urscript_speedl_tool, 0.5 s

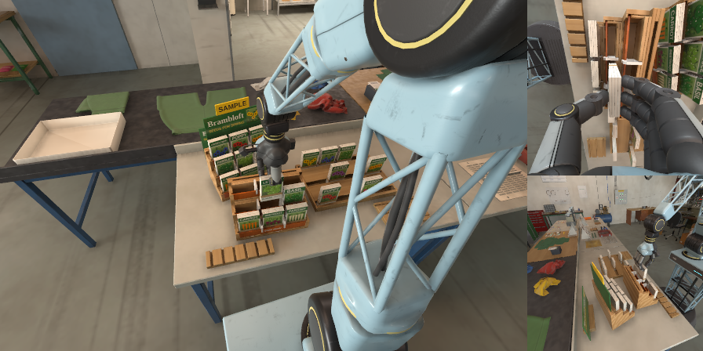R 27 591 552, -1 100 7, -20 -7 98, 15, tips 0 -21 176, 30 16 178, 0 17 178, -30 19 177. Base. Camera 858, 0 73 68, 100 0 0

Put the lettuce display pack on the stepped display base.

speedl(in_tool([0.002, -0.002, 0.014, 0.01, 0.00, 0.02]), a=5)
rq_move(255)
set_thumb([0.000, 0.000, 0.000])
set_index([0.000, 0.000, 0.000])
set_middle([0.000, 0.000, 0.000])
set_ring([0.000, 0.000, 0.000])
set_base([0.000, 0.000, 0.000])
